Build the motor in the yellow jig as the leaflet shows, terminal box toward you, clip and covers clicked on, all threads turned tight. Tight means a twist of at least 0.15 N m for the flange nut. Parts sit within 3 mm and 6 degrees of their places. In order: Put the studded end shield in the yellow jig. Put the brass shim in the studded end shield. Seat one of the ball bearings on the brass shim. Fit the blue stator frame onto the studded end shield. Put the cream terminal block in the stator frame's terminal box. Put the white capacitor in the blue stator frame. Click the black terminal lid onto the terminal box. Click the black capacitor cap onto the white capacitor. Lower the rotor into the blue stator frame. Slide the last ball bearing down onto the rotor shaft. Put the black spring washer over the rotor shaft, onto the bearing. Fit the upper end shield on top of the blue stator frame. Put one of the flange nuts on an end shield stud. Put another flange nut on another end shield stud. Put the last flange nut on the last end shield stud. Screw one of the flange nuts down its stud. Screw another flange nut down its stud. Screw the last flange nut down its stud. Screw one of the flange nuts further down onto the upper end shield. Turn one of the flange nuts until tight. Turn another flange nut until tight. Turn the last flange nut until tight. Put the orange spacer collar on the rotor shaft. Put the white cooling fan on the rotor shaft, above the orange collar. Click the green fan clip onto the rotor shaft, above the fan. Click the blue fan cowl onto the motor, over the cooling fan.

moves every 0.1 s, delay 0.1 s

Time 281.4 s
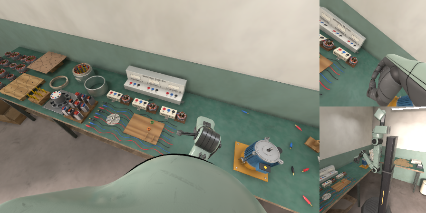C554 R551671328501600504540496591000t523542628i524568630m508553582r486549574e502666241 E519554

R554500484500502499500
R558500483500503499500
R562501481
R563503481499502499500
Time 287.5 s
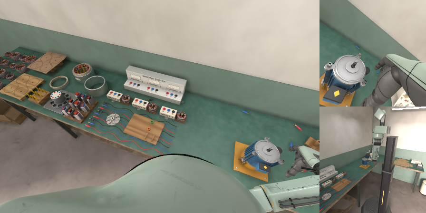C554 R657678295504600503551495586081t520488647i519624648m508552590r486548579e562647252 E519554

R498491505500507500500t499509502i500490502
R496484511500515500500t500513502i500486502
R494481517500522500500t500514501i500485501
R492481521501527500500t500510500i500489500
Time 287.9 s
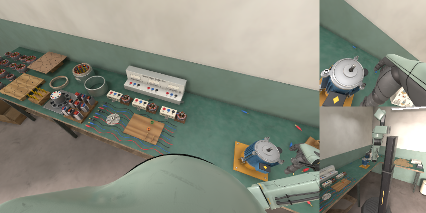C554 R656674297505600503561495579069t519495649i519615650m508552590r486548579e559648254 E519554

R492482522501529499500t500509500i500490500
R492485522500530499500t500509500i500490500
R492491522500530500500t500510500i500489500
R492497522500529500500t500509500i500489500
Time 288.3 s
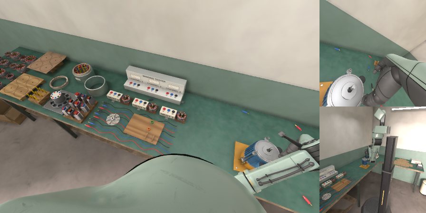C554 R653667307506600502588494546049t519508649i519601650m508552590r486548579e553651261 E519554

R492503523500529499500t500509500i500489500
R493507523500530499500t500509500i500489500
R493509523500530500500t500509500i501489500
R493509522500528500500t500510500i501489500
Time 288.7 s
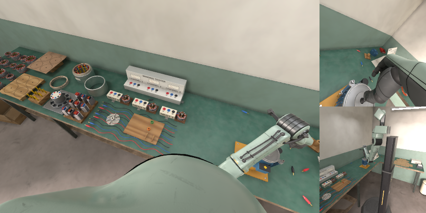C554 R649667316507600500600493503031t519519649i519587650m508552590r486548579e550650271 E519554

R494511518500524499500t500511500i501489500
R495512513500518499500t500511500i501494500
R497511507500509500500t500511500i501494500
R499508502t500502499i500497499
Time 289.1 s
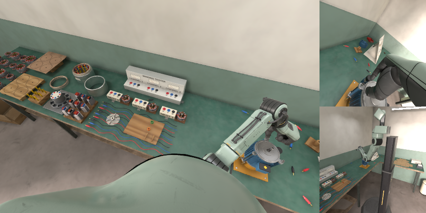C554 R646672324507600497594493467012t519532649i521574650m508552590r486548579e550647280 E519554

R500504499t501504499i501493499m500500498r500500498
R500501499t500502500i500499500m499500500r500500501
Rt500504500r500500501
Rt500502500i500501500m500500501
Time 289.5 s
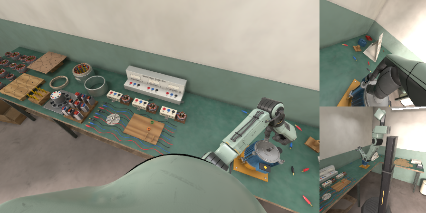C554 R646674325507600497593493465004t520538649i522569650m508552589r486548578e549647281 E519554

R501501502t500504499i500496499m500500499r500500499
R504505510t500501500i499500500m501500500r501500500
R507509517500501500500t500504499i500497499m500500499r500500499
R506513515t500501500i500503500m500500501r500500501
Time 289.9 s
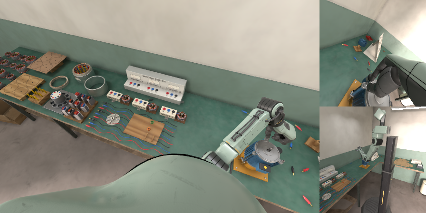C554 R647675326507600497593493465000t520541648i522568650m508552589r487548579e550646282 E519554

R503513509
R501509503
Ri500501501
hold
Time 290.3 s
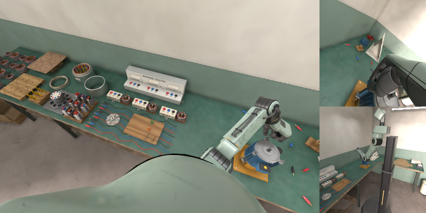C554 R649680331506600497593493464000t520542648i522571650m508552590r487548580e551644284 E519554

hold
R494500502
R488500501
R487500490
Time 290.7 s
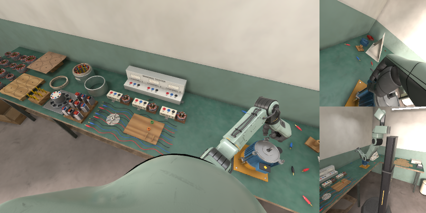C554 R648680331507600497593493464001t520542648i522571650m508552590r487548580e551644284 E519554

R491500479
R505500477500500501500
R517501484i499494498
R519499506
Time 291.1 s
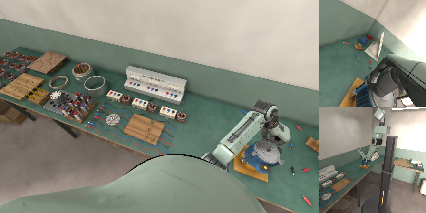C554 R646681325507600498593493465001t520542648i522573651m508552590r487548580e548648279 E519554

R511500522t500502500
R496500523t505507499
R485500514t509510499
R482501494t503504499
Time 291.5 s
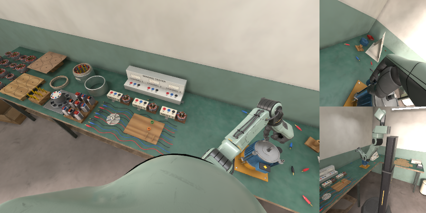C554 R650680330506600498593494464003t518539649i521570650m508552590r487548580e552644284 E519554

R488499478t500501500
R504499477t499499500
R516501486i500494499
R519500507
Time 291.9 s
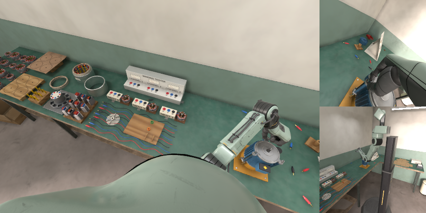C554 R646680325506600498593493465000t520543648i521572650m508552590r487548580e548648280 E519554

R512500522
R497500523
R484500514t508510499
R481500494t502504499
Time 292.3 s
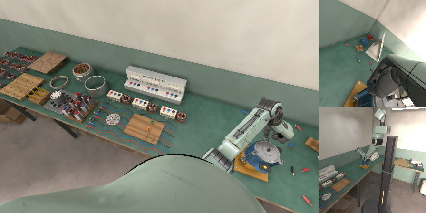C554 R650680330506600498593494464003t518539649i521570650m508552590r487548580e552644284 E519554

R488499478t500501500
R505500477t500499500
R516502484t499499500
R518499506
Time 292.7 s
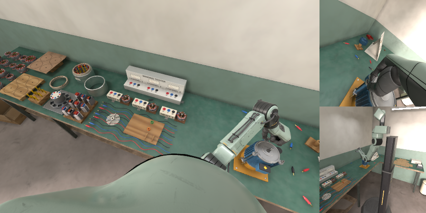C554 R646681325506600498593493465001t520543648i521573651m508552590r487548580e548648280 E519554

R512500522t500502500
R497500523t505506499
R484500514t509510499
R481500494t503504499
